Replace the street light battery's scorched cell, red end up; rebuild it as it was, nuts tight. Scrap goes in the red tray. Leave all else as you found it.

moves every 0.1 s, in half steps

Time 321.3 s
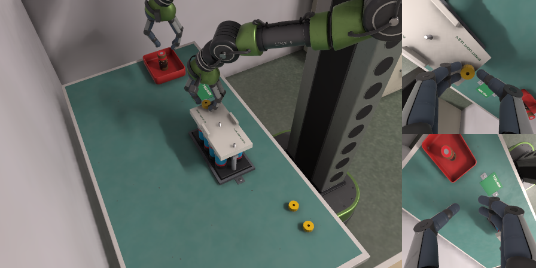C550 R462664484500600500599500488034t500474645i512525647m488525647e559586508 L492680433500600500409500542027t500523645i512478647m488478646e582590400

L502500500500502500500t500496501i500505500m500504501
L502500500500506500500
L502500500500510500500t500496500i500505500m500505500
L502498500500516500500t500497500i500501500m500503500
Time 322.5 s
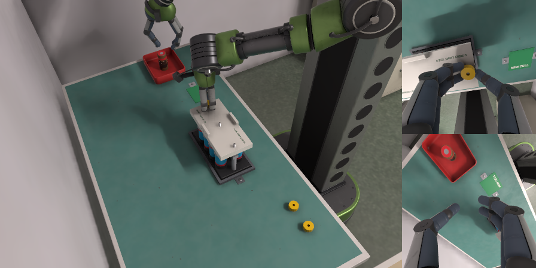C550 R462664484500600500599500488034t500474645i512525647m488525647e559586508 L492681433500600499485501599017t500518645i512483646m488484646e572590402

L502496502504662500500t500493497i500506498m500505498
L502496500502662498500t500492497i500507498m500506498
L502496500500662498500i500508498m500507498
L502496500500662498500t500492497
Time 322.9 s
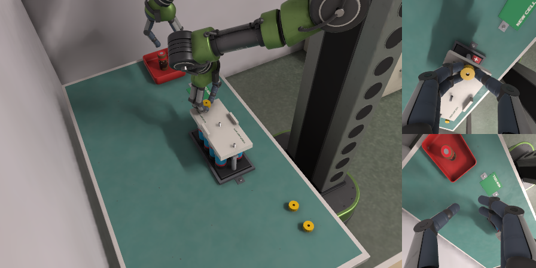C550 R462664484500600500599500488034t500474645i512525647m488525647e559586508 L493681433499600500565501576017t500517644i512482646m488484646e558587405

L500496500500662498500
L500496500500662498500
L500496500498662498500
L500496500498664500500
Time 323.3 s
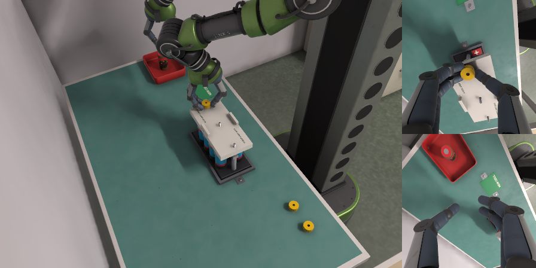C550 R462664484500600500599500488034t500474645i512525647m488525647e559586508 L492681432500600501599501490017t500517645i512483646m488484646e548583410

L500496502498664500500
L500498502498664500500
L500498502498664500500
L500498502498664502500
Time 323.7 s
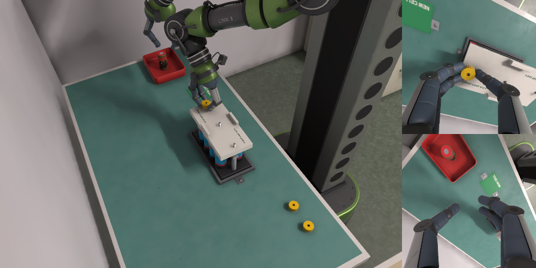C550 R462664484500600500599500488034t500474645i512525647m488525647e559586508 L492681432500600501557501418017t500518645i512484646m488484646e550584414

L500498502498664502500
L500498500498664502500
L500498500498664502500
L500498502498664504500
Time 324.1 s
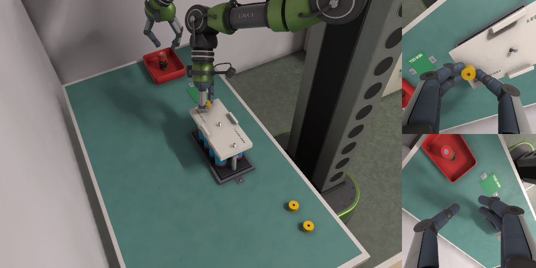C550 R462664484500600500599500488034t500474645i512525647m488525647e559586508 L492681433502600501475502403017t500518645i512484646m488485646e561587411

L500498502500664504500
L502498502500662504500
L502498502500656504500
L502498502500646504500
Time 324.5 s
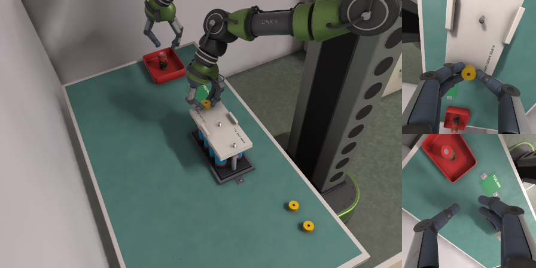C550 R462664484500600500599500488034t500474645i512525647m488525647e559586508 L492681433503600500416502446017t500519645i512484646m488485646e574590404

L502498502502632506500
L502498502502620504500
L500498502502598506500
L500498502502564506500
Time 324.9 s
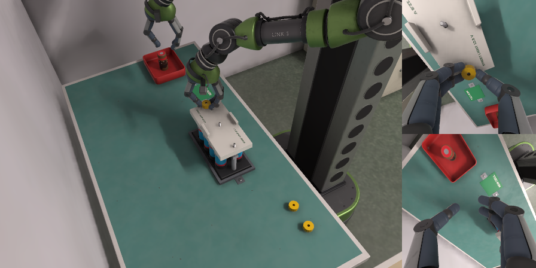C550 R462664484500600500599500488034t500474645i512525647m488525647e559586508 L492681433502600499400502509017t500519645i512484646m488485646e581590400

L500498500502534506500
Lt500492497i500504498m500503498
Lt500493498i500503499m500502499
hold
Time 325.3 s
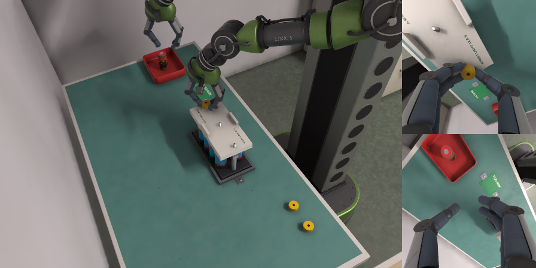C550 R462664484500600500599500488034t500474645i512525647m488525647e559586508 L492681433500600500403500523017t500518645i512483646m488484646e582590400

hold
L500498500500476500500t500496499i500503499m500502499
L502498500500450500500t500499500i500501500m500501500
L502498500500418500500t500501500i500499500m500499500
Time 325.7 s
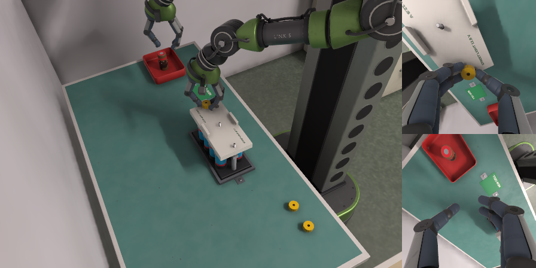C550 R462664484500600500599500488034t500474645i512525647m488525647e559586508 L492681433501600500400501510019t500519645i512483646m488483646e582590400

L502498500500398500500t500503500i500497500m500498500
L500498498500376502500m500497500
L500498498498358502500i500497500
L500498498498344502500
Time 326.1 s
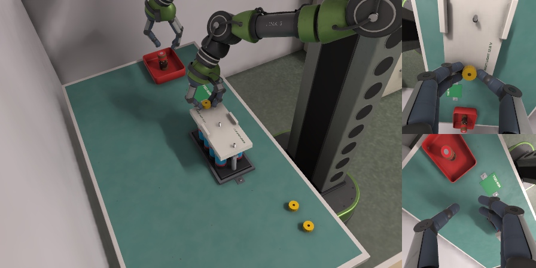C550 R462664484500600500599500488034t500474645i512525647m488525647e559586508 L492681433501600501415502448024t500522645i512480646m488481646e577590403

L500498498498336502500i500499500
L500498498498334502500t500500499
L502498498498334500500
L502498498498334500500
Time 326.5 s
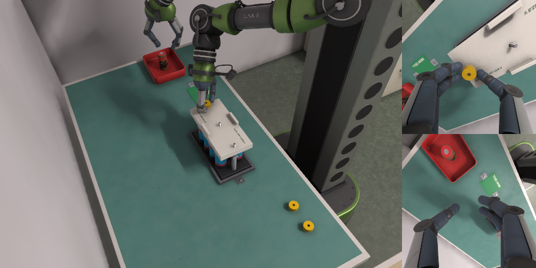C550 R462664484500600500599500488034t500474645i512525647m488525647e559586508 L492681433500600502475501403024t500522644i512480646m488481646e564588410

L504496500498334498500
L504496500498334498500
L504496500498334496500
L504498500498334496500
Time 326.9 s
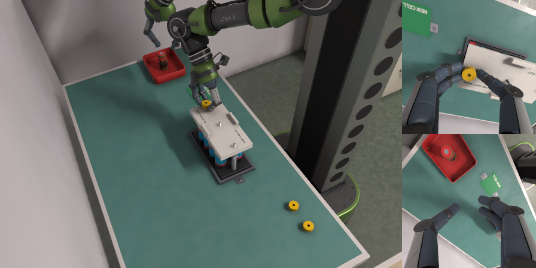C550 R462664484500600500599500488034t500474645i512525647m488525647e559586508 L492681433499600501568501427025t500522644i512480646m488481646e551584414

L504498500500334498500t500500501
L504498500500334498500i500498500m500498500
L504498500500334498500
L502498500500334498500i500499500
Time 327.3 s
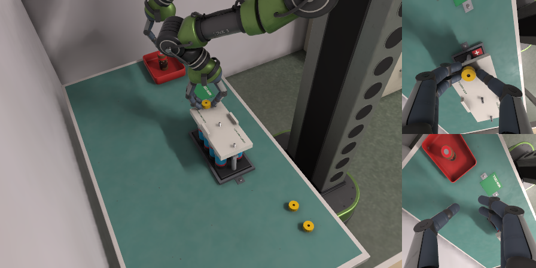C550 R462664484500600500599500488034t500474645i512525647m488525647e559586508 L492681433499600500600501506026t500522645i512479646m488479646e547583411

L502498500500334498500
L502498500502334498500
L504498502502334500500
L504498502502334500500
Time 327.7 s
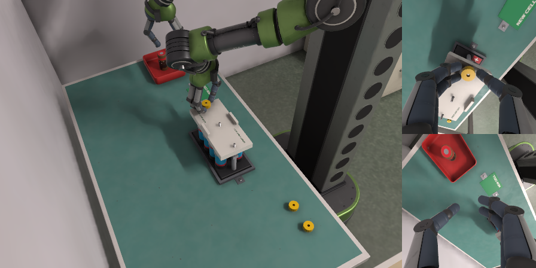C550 R462664484500600500599500488034t500474645i512525647m488525647e559586508 L492681433500600499567501574026t500522645i512479646m488479646e556586405

L504498502502334500500
L502498500502344500500
L502498500502360502500
L500498502502396502500t500501500
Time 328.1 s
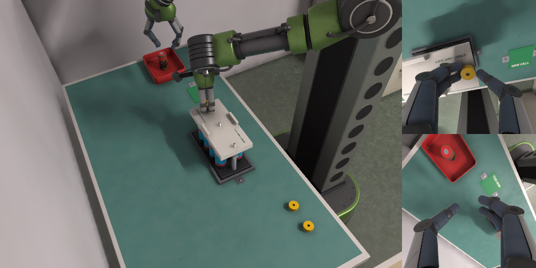C550 R462664484500600500599500488034t500474645i512525647m488525647e559586508 L492681433501600499481501598026t500522645i512479646m488479646e571589402

L500498502502438502500i500499500m500499500
hold
L502498500500490502500
hold
